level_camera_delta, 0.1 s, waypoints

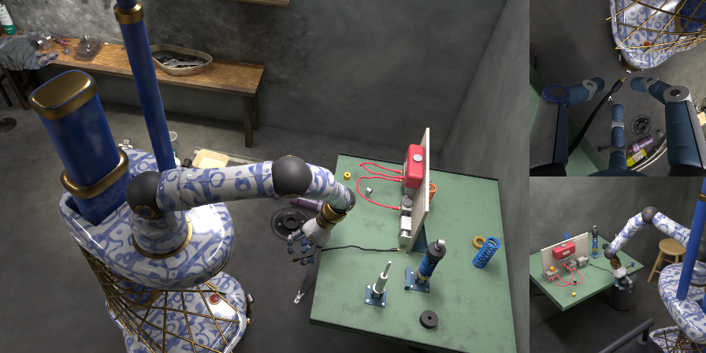R 111 1281 745, -43 88 -18, -35 2 94, 40, tips 0 -28 147, 24 14 147, -24 14 147. Base. Camera 1923, 0 77 64, 100 0 0

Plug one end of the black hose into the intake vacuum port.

R502506500500500500497t500503500i498499500m503499500 B500500500
